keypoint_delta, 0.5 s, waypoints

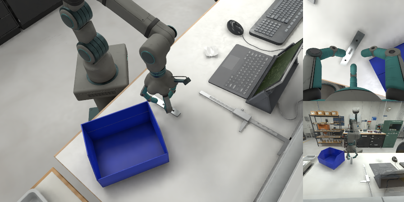R -35 857 613, 5 100 -5, -67 0 -74, 50, tips 0 -35 163, 30 17 163, -30 17 162. Camera 899, -8 81 59, 99 10 0

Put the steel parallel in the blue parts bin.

R507547498483501507491501512t500500500i500500500m500500500
